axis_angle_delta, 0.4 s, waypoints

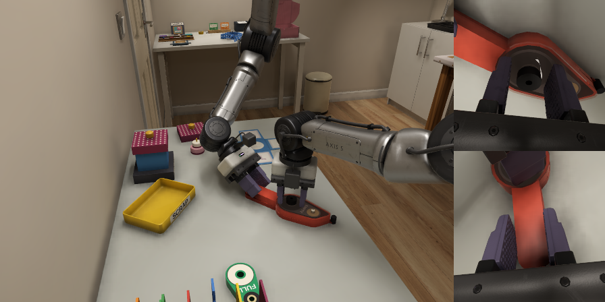R 148 -186 36, -2 80 -60, 100 3 0, 31. L 141 -96 41, 0 -1 -100, -42 91 -1, 38. Base. Camera 703 209 519, -65 -58 -49, -65 76 -3

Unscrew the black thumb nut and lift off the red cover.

right position: 0.0 0.0 0.0; rotation: -0.87 0.46 -0.16 0.1; gripper: 0.0
left position: 0.1 0.0 0.0; rotation: 0.00 0.00 -1.00 52.3; gripper: 0.0
base: 0.0 0.0 0.0
